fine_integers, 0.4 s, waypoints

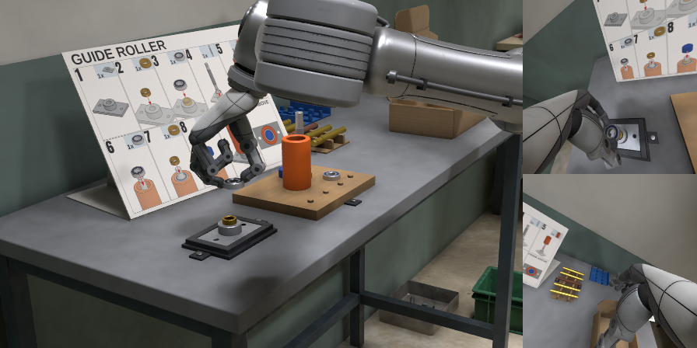R 609 -159 326, 0 0 -100, 98 -18 0, 104, tips 9 -10 133, 25 112 135, 7 113 135, -11 113 131. L 533 401 90, -16 -14 -98, -74 -64 21, 13, tips 16 -30 122, 18 -71 123, 7 -48 67, -11 -47 60. Camera -243 1112 446, 67 -67 -31, -71 -70 -4
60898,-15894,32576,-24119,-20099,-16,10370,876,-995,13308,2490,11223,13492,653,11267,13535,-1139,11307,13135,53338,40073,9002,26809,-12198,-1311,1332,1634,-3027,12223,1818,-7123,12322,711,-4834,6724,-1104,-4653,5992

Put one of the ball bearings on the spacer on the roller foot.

60952,-15904,32536,-24113,-20098,-14,10370,876,-993,13308,2491,11222,13493,655,11266,13535,-1140,11305,13136,53406,41086,7641,26699,-12441,-1329,0,1682,-3638,12059,1874,-6627,12148,711,-4836,6715,-1099,-4568,6039
